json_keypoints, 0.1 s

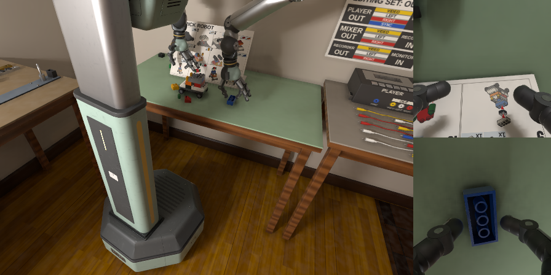R 405 -194 779, 5 -17 -98, 17 -97 18, 37, tips 0 -29 145, 23 81 144, 0 26 146, -23 80 144. L 462 158 817, 0 0 -100, -4 100 0, 60, tips 0 40 137, 23 -103 129, 0 -38 139, -23 -102 129. Base. Camera -510 -574 1299, 68 37 -63, 52 -85 7
{"right": {"points": [398.8, -173.6, 897.0, 400.5, -166.5, 773.9, 410.1, -221.6, 784.0], "thumb": [0.0, -28.6, 144.9], "index": [23.0, 81.3, 143.8], "middle": [0.0, 26.0, 146.2], "ring": [-23.0, 80.3, 144.2]}, "left": {"points": [461.2, 158.0, 937.2, 460.0, 197.6, 817.0, 463.5, 117.7, 817.3], "thumb": [0.0, 39.7, 136.8], "index": [23.0, -102.5, 129.3], "middle": [0.0, -38.0, 138.8], "ring": [-23.0, -102.3, 129.3]}, "base": [0.0, 0.0, 0.000]}

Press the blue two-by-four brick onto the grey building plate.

{"right": {"points": [401.4, -175.2, 911.6, 410.0, -156.2, 786.9, 401.2, -234.0, 799.7], "thumb": [0.0, -40.6, 144.9], "index": [23.0, 99.3, 131.8], "middle": [0.0, 39.0, 146.2], "ring": [-23.0, 96.3, 135.2]}, "left": {"points": [461.0, 158.3, 937.2, 459.8, 197.6, 817.1, 463.4, 118.0, 817.4], "thumb": [0.0, 39.5, 137.5], "index": [23.0, -101.9, 129.1], "middle": [0.0, -37.7, 138.8]}, "base": [0.0, -0.1, 0.000]}
